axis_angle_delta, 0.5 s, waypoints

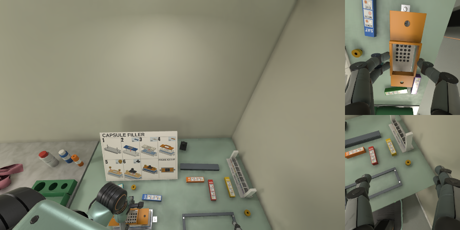R 296 -247 163, 68 0 -73, 0 -100 0, 126, tips 0 -75 146, 12 74 147, -12 74 147. L 198 254 98, -1 -2 -100, -93 -37 2, 52, tips 0 38 145, 12 -31 146, -12 -31 147. Base. Camera 128 27 823, 70 24 -67, 32 -95 0

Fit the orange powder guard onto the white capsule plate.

right position: 0.0 0.0 0.0; index: 0.0 0.0 0.0; middle: 0.0 0.0 0.0
left position: 0.0 -0.7 -0.5; rotation: 0.58 -0.49 -0.65 1.7; gripper: 3.7; thumb: 0.0 -2.7 -0.7; index: 0.0 2.2 -0.6; middle: 0.0 2.2 -0.6
